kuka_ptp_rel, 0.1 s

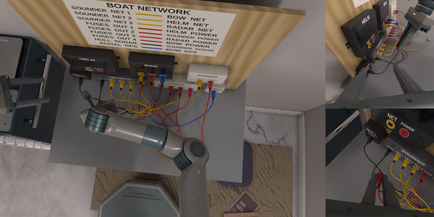R joints 64 0 -71 90 -136 91 50, 614 167 181, 38 21 -90, 48 -88 0, 15. L joints 53 69 -53 90 -59 58 -58, 631 380 265, 37 -72 -58, -89 -45 0, 74. Torso joints 829. Base. Camera 394 -110 1271, 21 2 -98, 11 -99 0

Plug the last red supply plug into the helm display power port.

R: PTP_REL {A1 1.97, A2 -1.34, A3 -2.32, A4 -2.16, A5 -1.62, A6 0.35, A7 6.20}
R: GRIP(0.2)
